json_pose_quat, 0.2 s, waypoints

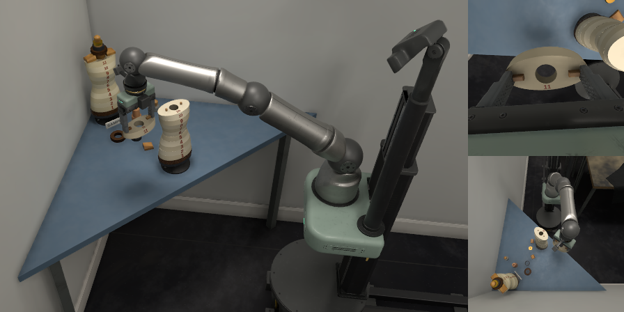R 705 28 306, 0 0 -100, -60 -80 0, 94. Base. Camera 352 1249 1364, 3 -72 -69, -99 -9 6
{"arm": {"position": [0.705, 0.028, 0.306], "rotation": [0.001, 0.949, -0.316, 0.002], "gripper": 0.094}, "base": [0.000, 0.000, 0.000]}

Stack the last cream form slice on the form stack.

{"arm": {"position": [0.691, 0.003, 0.331], "rotation": [0.001, 0.943, -0.333, 0.002], "gripper": 0.088}}
